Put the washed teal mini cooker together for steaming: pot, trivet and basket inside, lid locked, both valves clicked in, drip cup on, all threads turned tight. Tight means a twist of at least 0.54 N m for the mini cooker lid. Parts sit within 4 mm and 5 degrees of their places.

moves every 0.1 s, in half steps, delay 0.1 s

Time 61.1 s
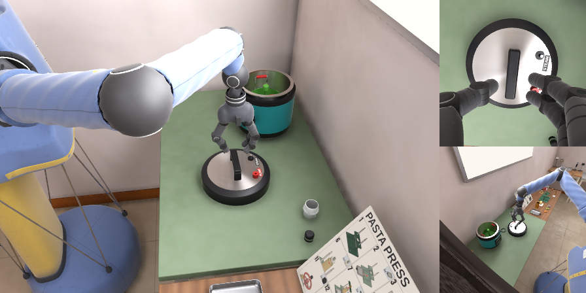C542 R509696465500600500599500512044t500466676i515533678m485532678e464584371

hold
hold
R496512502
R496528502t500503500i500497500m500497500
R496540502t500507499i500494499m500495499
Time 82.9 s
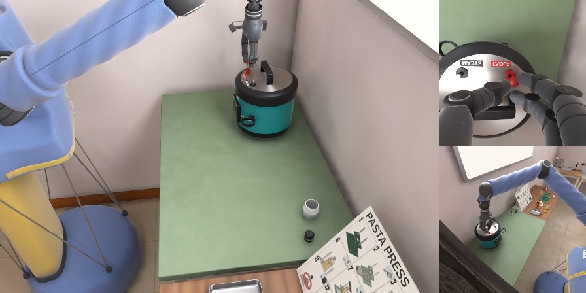C542 R526662554498599512486488598002t500486677i515516679m485507676e477561446

hold
hold
R498504499497498500500
R500510497
hold
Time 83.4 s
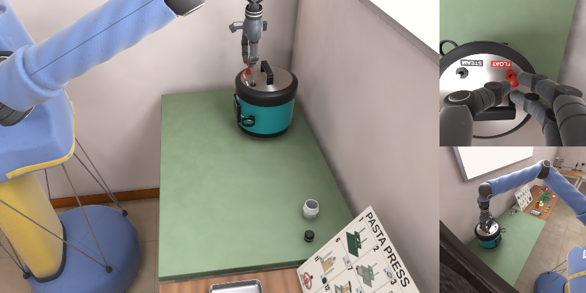C542 R526664554497599511485489598002t500486677i515516679m485507676e477562447

R498500499
hold
hold
R496504502
R499512502499500502500
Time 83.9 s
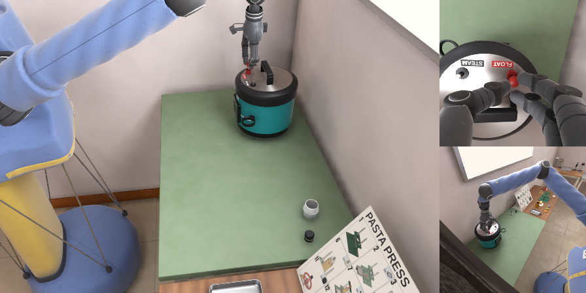C542 R526665553498599511485489598002t500486677i515516679m485507676e477562447

R499510502
hold
hold
Rt500508497i500490496m500498499
R497498500t500518492i500482493m500490496
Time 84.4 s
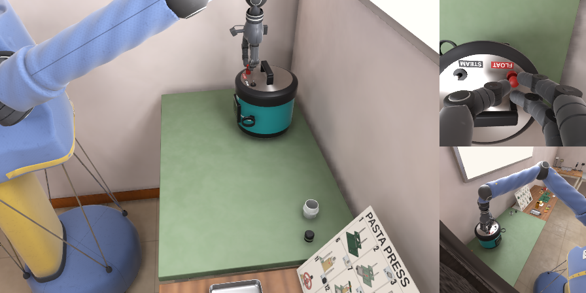C542 R526666553497599511485489598002t500486677i515515679m485506676e478563447

R497506500t500528484i500473487m500482490
R497512500t500530482i500470485m500482490
R497518500i500469485m500485492
R499522502t500527485i500468485
R499526502e507514505
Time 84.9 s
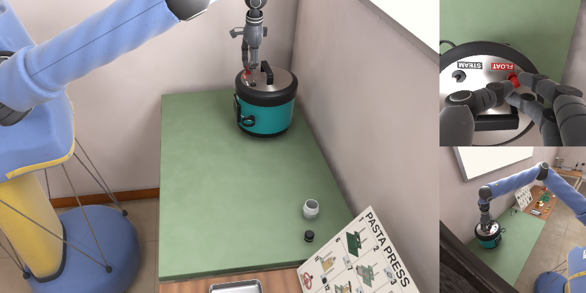C542 R526669553497599511485489598000t500490674i515516679m485499673e479565447

R498524503i500468484
R496526502t500528483i500470486
hold
hold
hold
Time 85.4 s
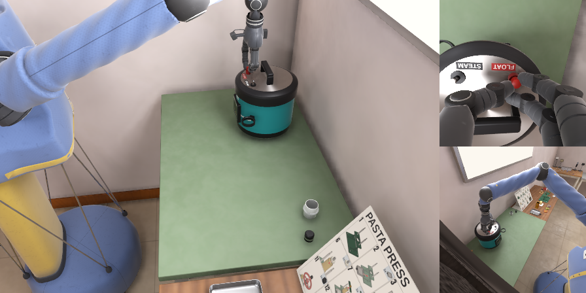C542 R526670553496599511485488598000t500491674i515517678m485499673e479565447

R497514505
R497506505
R497500505
R495494504
R495494504
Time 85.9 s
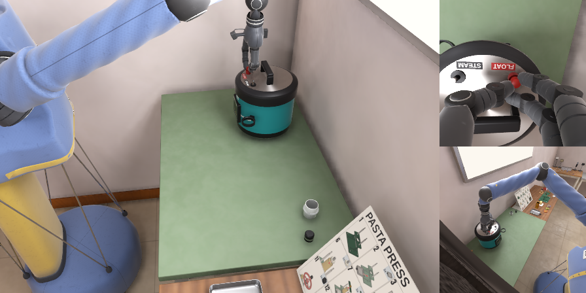C542 R526669553496599511485489598000t500491674i515517679m485499673e479564447

hold
hold
Rt500515493i500484494m500493497
Rt500499500i500499500m500499500
Rt500499500i500501500m500501500
Rt500498500i500503500m500503500
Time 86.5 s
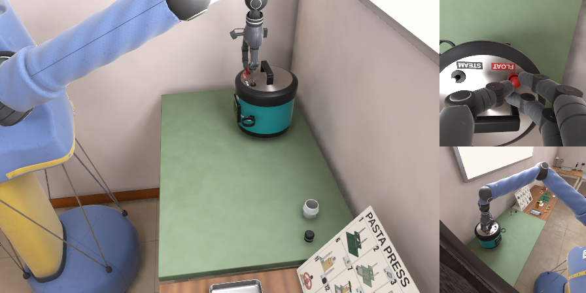C542 R526669553497599511485489598000t500489675i515517679m485499674e478564447

Rt500498499i500504499m500504500
Rt500492500i500507499m500515502
Rt500488501i500505499m500518503
Rt500487502i500502500m500516504
Rt500494502m500511503
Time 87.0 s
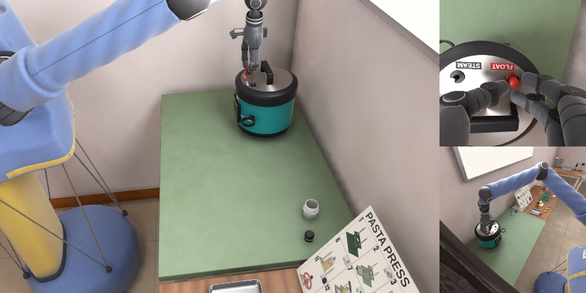C542 R526669554497599511485489598018t500478675i515524678m485514675e478564447

Rt500499501i500499500
hold
hold
R497480500m500501500
R498462499500498500500t500496500i500504500m500505500
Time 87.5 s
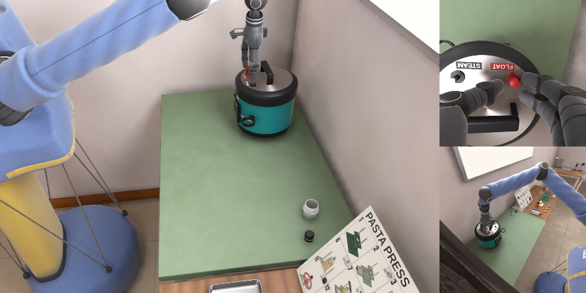C542 R526668553497599511485489598025t500475677i515523678m485522678e478564447

R500446490501492498500t500491500i500509500m500511500
R503442475501486496500e481466485
R510454444499478494500e482466463
R516472418500468493500e485476441
R521494400499458492500t500499500e487486425
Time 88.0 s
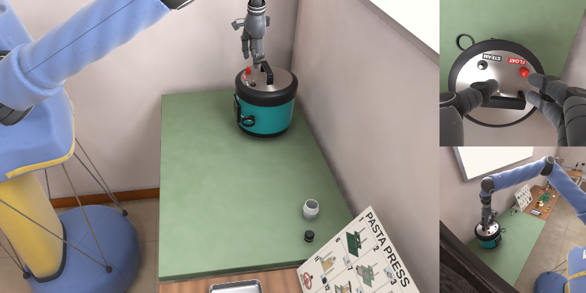C542 R529656542499599511468489594043t500467677i515532678m485533678e473555437

R523512390498450489500e487492418
R521520393496446488500e486496419
R519526399496444488500e485500426
R518528408495444487500e486506432
R517530412495444487500e499528428
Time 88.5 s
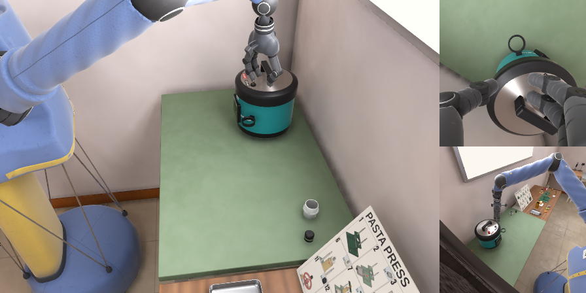C542 R535662512505599510424498565044t500466677i515532678m485533678e468553415

R517530417495444487500e502536428
R517532417495442487500e503544426
R513532422492442487500e499538436
R514530424492444487500e498540440
R514530427490444486500e497544437
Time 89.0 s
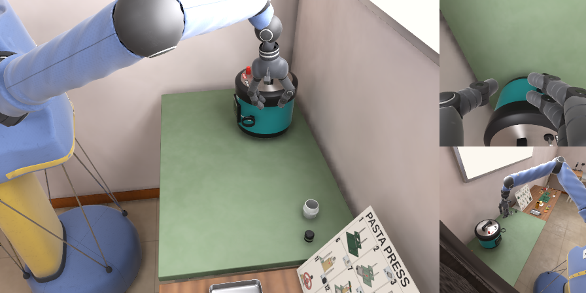C542 R540672489512599509402510516044t500466677i515532678m485533678e467563394

R514532427489444488500
R514532427489442488500e491538443
R513530426489442488500e490548437
R514532424488444486500
R514532424488444486500e486542444
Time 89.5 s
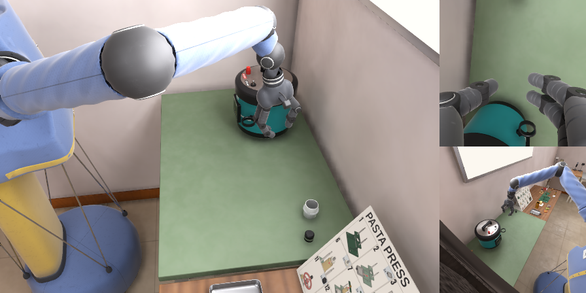C542 R545681468519598508410521461044t500466677i515532678m485533678e463573378

R514532424486444488500e485552441
R515534423485444490500e482550441
R516534421484444489500e481556440
R516536418485444487500e477558438
R516540414482444487500e474566436
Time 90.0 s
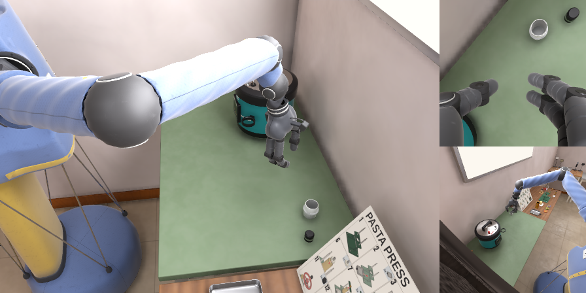C542 R550692446525596507446520418044t500466677i515532678m485533678e457586361

R517540409482446487500e470564438
R519544406482446487500e466570437
R521546400481448489500
R521548397482454490500
R522546403485458490500
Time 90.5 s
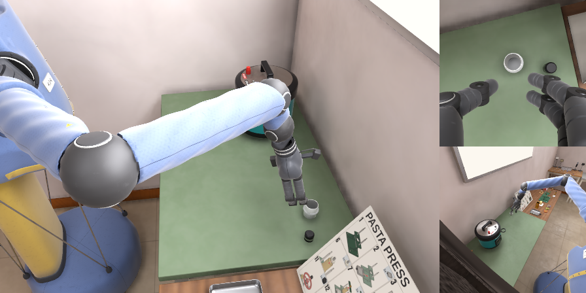C542 R556705419532595505494507400044t500466677i515532678m485533678e448602345

R518542418489468492500e470548462
R514538434491480496500e481544475
R510530458495488497500e490528486
R504520481497494498500
R499508494
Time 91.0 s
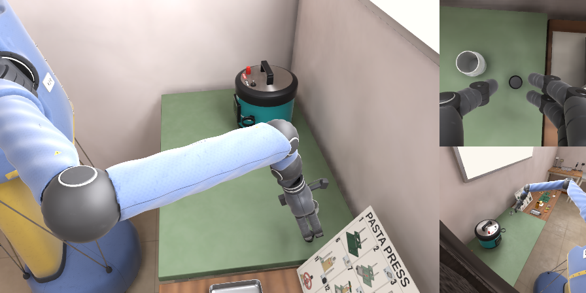C542 R560715403534594505513500401044t500466677i515532678m485533678e443610339

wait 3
R499496502
hold
R499494502
hold
hold
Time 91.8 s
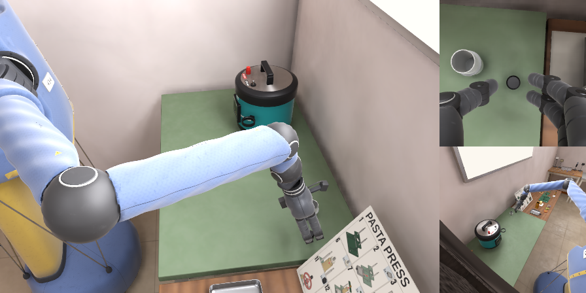C542 R560716403535594505513500401044t500466677i515532678m485533678e443610339

hold
R498508503
R499522504t500503500i500497499m500497500
R500534503501500498500t500507498i500494498m500495499
R502538501t500502500i500498500m500497500
R502532501t500507498i500494499m500495499
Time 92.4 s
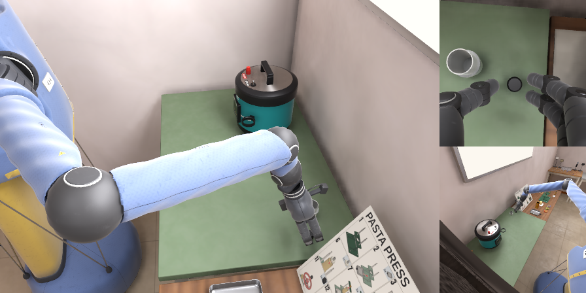C542 R561722403535594505513500401037t500470676i515529677m485530677e444612340

R500520503t500498501i500501501m500500501
R499508502
hold
hold
Rt500504500i500496500m500497500
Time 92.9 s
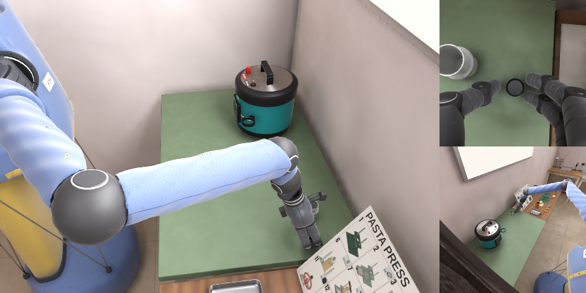C542 R561726403535593505513500401037t500469677i515529678m485528678e445613340

Rt500505500i500495500m500496500
Rt500505500i500495500m500496500
Rt500505500i500495500m500496500
Rt500505500i500495500m500496500
Rt500505500i500495500m500496500
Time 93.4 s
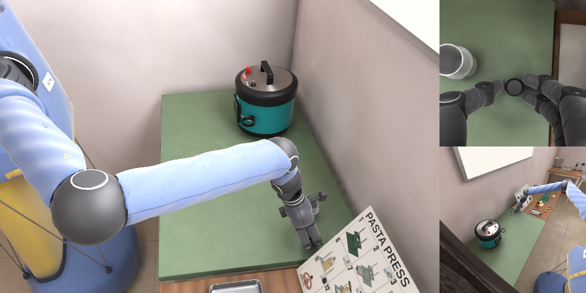C542 R561726403535594505513500401026t500476677i515523678m485525678e445613340

Rt500505500i500495500m500496500
Rt500499500i500499500m500496500
Rt500499500m500496501
Ri500500499m500496500
Rm500495500
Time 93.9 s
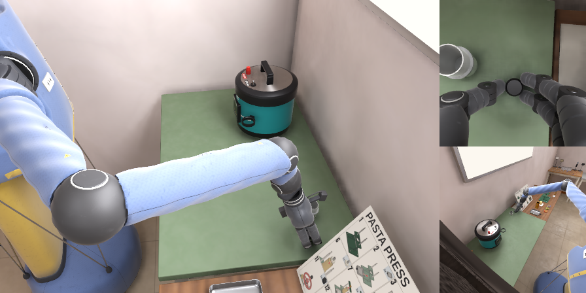C542 R561726403535594505513500401022t500477677i515521679m485521678e445613340

Rt500505499i500495499m500497499
Rt500514494i500488496m500490496
Rt500523490i500482493m500484493
Rt500524489i500481493m500482493
Rt500520492i500483494m500485495
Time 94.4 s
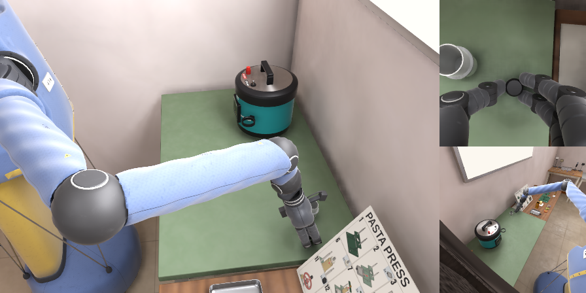C542 R561726403535594505513500401016t500480676i515519678m485518677e445613340

Rt500515494i500487495m500489496
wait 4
R497498500
hold
Rt500516494i500486495
Rt500519492i500484494m500487495
Rt500521491i500482493m500485494
R497494500t500522491i500481493m500484494
R497482500
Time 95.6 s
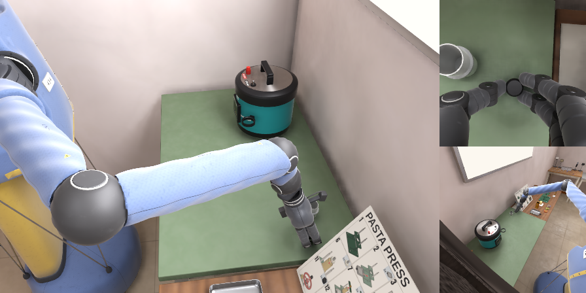C542 R561726403535594505513500401016t500480676i515519678m485518677e444614340

R498462503t500519492i500483494m500486495
R496438509500498500500t500515494i500487495m500490496e496482499
R492418519500496500500e498470503
R487408540500496500500t500516494i500485495m500489496e503472507
R483408559499494502500t500518492i500483493m500487495e511470515
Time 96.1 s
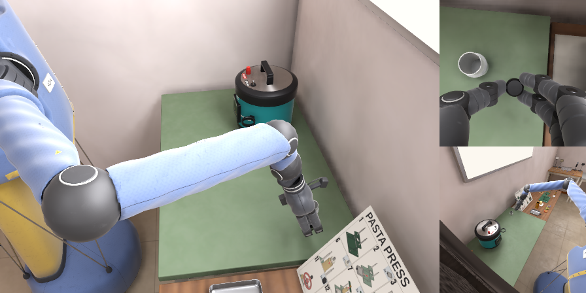C542 R560710407535593506515501401016t500480676i515519678m485518677e443608339

R479416576499492502500t500520491i500482492m500485494e518468523
R476426583500492500500t500522490i500481492m500484494e521468527
R473434591500492500500
R471442594499490502500
R471448597499490502500
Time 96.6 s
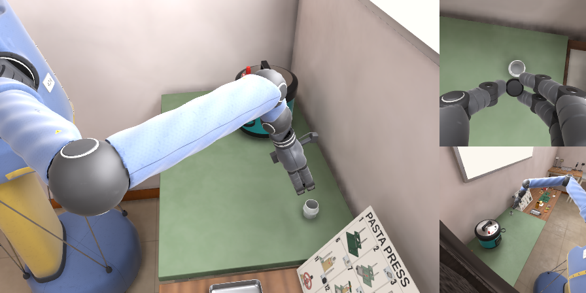C542 R554690430535593509523500403016t500480676i515519677m485518677e448599346

R470454599500490500500e530470541
R469456603500488500500t500519492i500483493m500486495e529466542
R469456603502488501500t500514494i500486495m500490496e531468546
R469460603502488501500e531476546
R469464603500488500500e532474552
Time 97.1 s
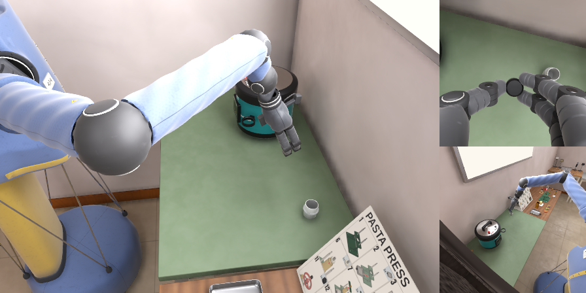C542 R546679458534593512533500406016t500480676i515518677m485518677e457589359

R467468604500488500500t500515494m500490497e531474553
R468466605502488501500e530470558
R469466603502488501500
R468466605500488500500
R468470605500488500500
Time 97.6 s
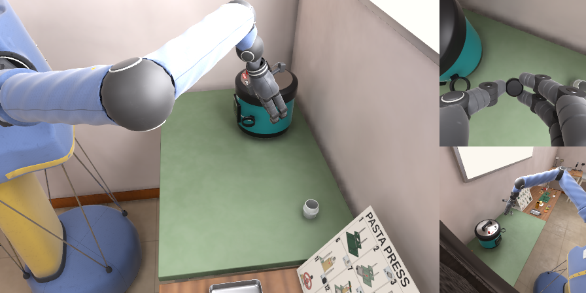C542 R538671487532593515544500410016t500480676i515518678m485518677e466580376

R468470605500490500500e528476568
R468470605502490501500e524472570
R467470606502490501500
R468472605500492500500
R470474599500494500500
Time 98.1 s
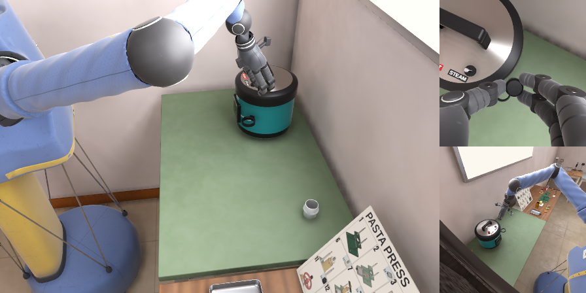C542 R530664516530594518552500414016t500480676i515518678m485518677e473572398

R474482582
R479488566501498498500e510490548
R487498540501498498500e507496529
R491504520
R494506508
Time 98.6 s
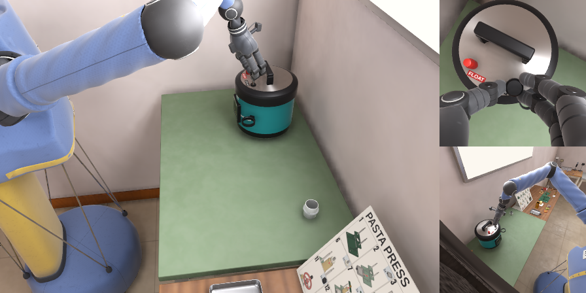C542 R526662531530594519553500415016t500480676i515518678m485518677e476569411

hold
hold
hold
R498498503498498506500
R500502503498498510500
R500506503498500510500
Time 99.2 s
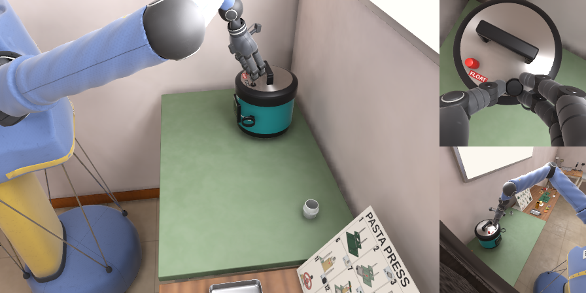C542 R526663532527594519554501416016t500480676i515518678m485518677e477570412

R499508502499500509500
R497510500
R497510500499500502500
hold
Rt500517493i500484494m500488495
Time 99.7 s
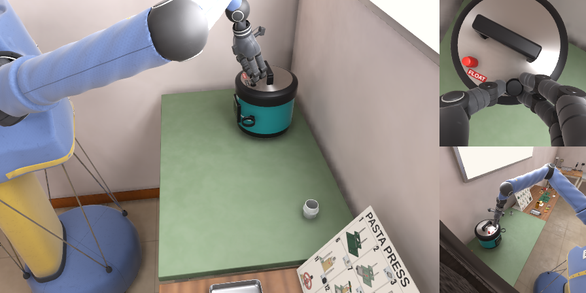C542 R527666532522596518554503416016t500480676i515519677m485518677e478571413

Rt500519492i500482493m500486495
Rt500521491i500481492m500484494
R496500502t500525488i500478490m500482492
Rt500530485i500474488m500478490
R496502502
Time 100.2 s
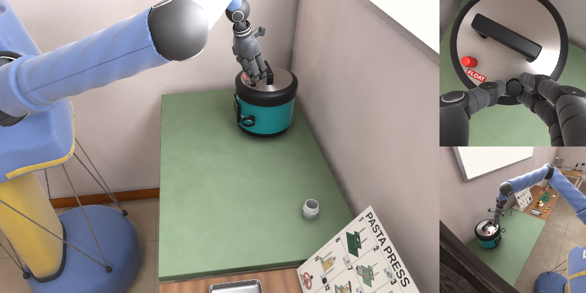C542 R527666532522596517554503416015t500480676i515518677m485517677e478571413

R496508502m500478490
R496514502i500474488
R496520502
R498522503
R496524502
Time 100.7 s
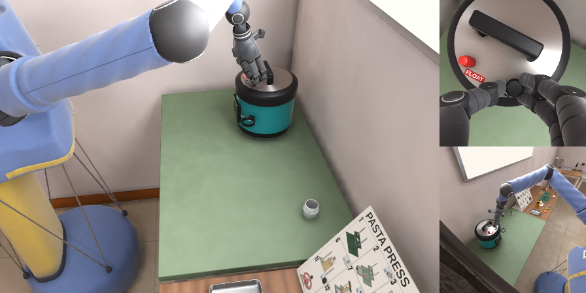C542 R527668532522596518554503416015t500481675i515518677m485517677e478573413

R496528502t500531484i500475490m500477490
R496522502
hold
hold
R496514502
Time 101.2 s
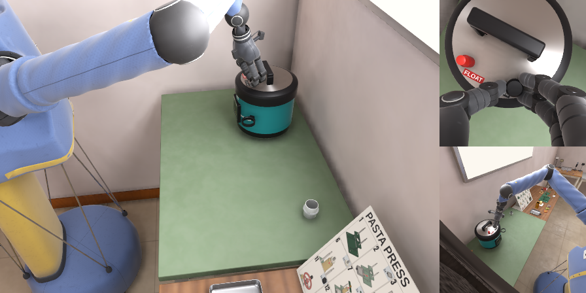C542 R527670532523596517554502416015t500481675i515518677m485518677e479573414

R497506500
R497496500
R496490502
R496490502
Rt500527486i500477490m500479491
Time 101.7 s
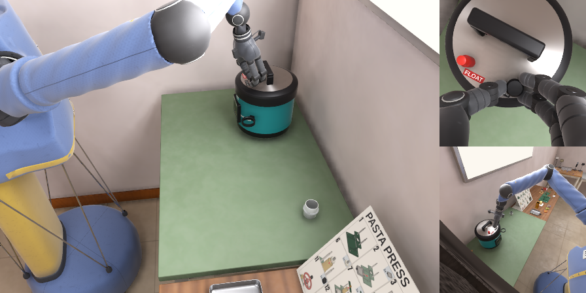C542 R527669532522596517554503416015t500481675i515518677m485518677e478573414

Rt500530484i500474489m500476490
hold
Rt500523489i500480492m500482493
Rt500508497i500493498m500494498
Rt500499500i500501500m500501500
Rt500498500i500502500m500502500
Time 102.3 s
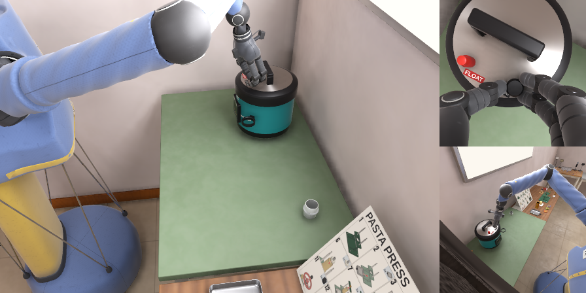C542 R527669532522596517554503416017t500480676i515520678m485519678e478573413

Rt500497500i500503500m500503500
Rt500496499i500503499m500503499
Rt500492500i500508499m500508499
Rt500493501i500509500m500509500
Ri500506501m500507501
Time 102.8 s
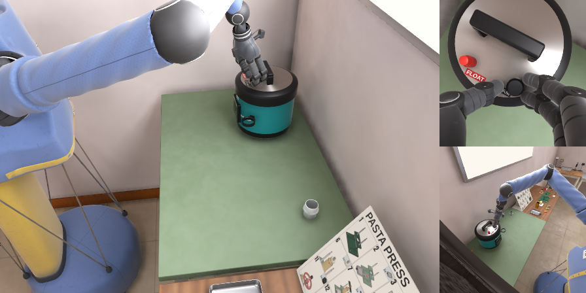C542 R526668532522596518554503416033t500472676i515528677m485527677e478573413

Ri500502501m500502501
Rt500499500
Rt500499500i500499500
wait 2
R497482500
R498464499t500495500i500504500m500504500e491482499
R501446491500502500500t500491500i500508500m500508500e482464495
R505440479500504500500e472448491
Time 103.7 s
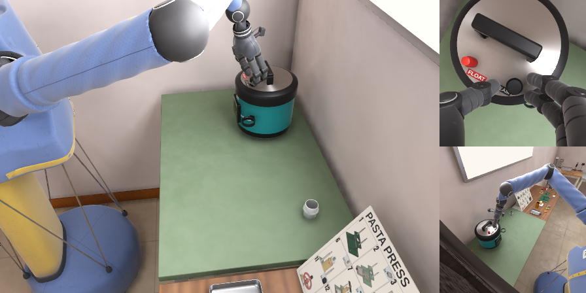C542 R527664531522596518554503416042t500467676i515531678m485531678e476568413

R514452456498504499500t500496500e473462469
R524474431498506499500e479490449
R531500410500508500500e486516432
R537518399500510500500e488528426
R536532396498512499500e488534426
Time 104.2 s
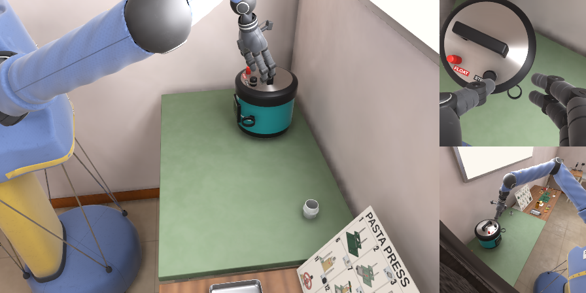C542 R533657513523596516549503413054t500461676i515538678m485537678e470565398

R534538399498512496500e489538432
R532542402498512496500e488538433
R532548402498514499500e487540438
R533550404498516499500e488542440
R533552404498516496500e487544442
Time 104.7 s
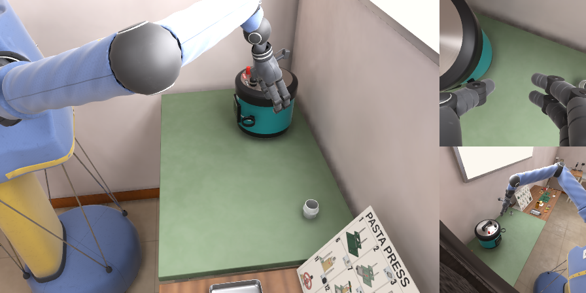C542 R543670485526596513538502407054t500461676i515538678m485537678e465575380

R531550407498514496500e486544446
R530552409500514497500e487556445
R532552408500514497500
R534552406498514496500
R532554405498512496500
